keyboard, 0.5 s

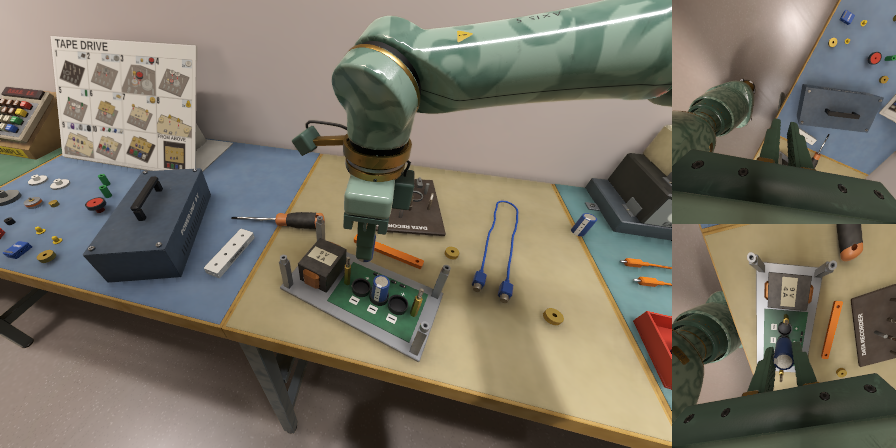R 41 289 272, -1 100 0, 21 0 98, 23. L -361 132 236, 0 100 0, 0 0 100, 12. Base. Head 0 43. Camera 1256, 0 68 73, 100 0 0

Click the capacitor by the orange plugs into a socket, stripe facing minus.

R> d1 f32 w1 x23
